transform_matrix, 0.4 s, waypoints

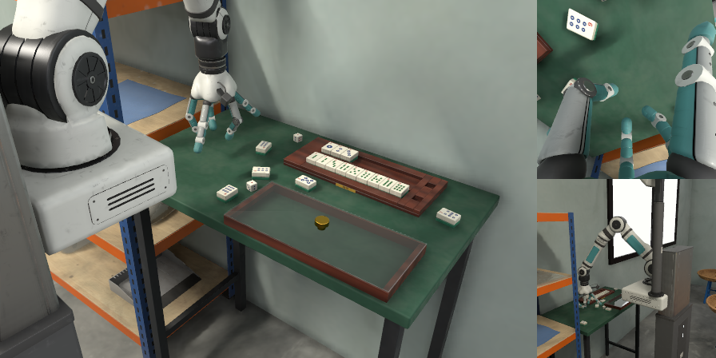R 508 200 79, 1 -1 -100, -16 99 -1, 51, tips 0 -34 147, 110 -35 132, 20 27 147, -19 27 146, -111 -36 131. Base. Camera -209 -632 612, 63 58 -52, 68 -73 1
matrix: -0.986 -0.164 0.014 0.508 -0.164 0.986 -0.009 0.200 -0.012 -0.011 -1.000 0.079; gripper: 0.051; thumb: 0.000 -0.034 0.147; index: 0.110 -0.035 0.132; middle: 0.020 0.027 0.147; ring: -0.019 0.027 0.146; little: -0.111 -0.036 0.131
base: 0.000 0.000 0.000

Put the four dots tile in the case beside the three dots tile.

matrix: -0.681 -0.732 0.004 0.440 -0.732 0.681 -0.004 0.287 0.000 -0.006 -1.000 0.069; gripper: 0.050; index: 0.112 -0.036 0.129; ring: -0.020 0.027 0.146; little: -0.113 -0.037 0.129
base: 0.000 0.000 0.001
